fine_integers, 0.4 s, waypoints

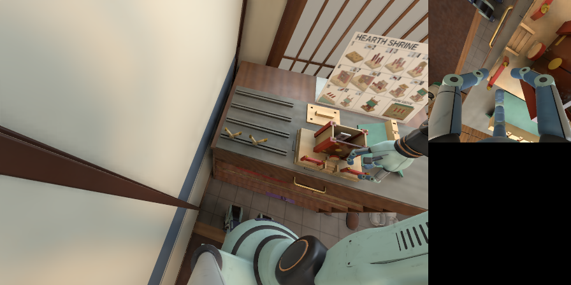R 330 -234 94, -9 -2 -100, 100 1 -9, 46, tips 0 -31 147, 27 16 147, -27 15 147. Base. Camera 30 228 641, 40 12 -91, 30 -95 0
33043,-23363,9426,-21716,-21911,1205,4557,0,-3056,14655,2680,1568,14672,-2670,1524,14666,0,0,0

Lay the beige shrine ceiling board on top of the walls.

35151,-20609,17644,-21739,-21940,1202,4540,0,-3052,14658,2725,1564,14642,-2714,1531,14617,-2,-14,1
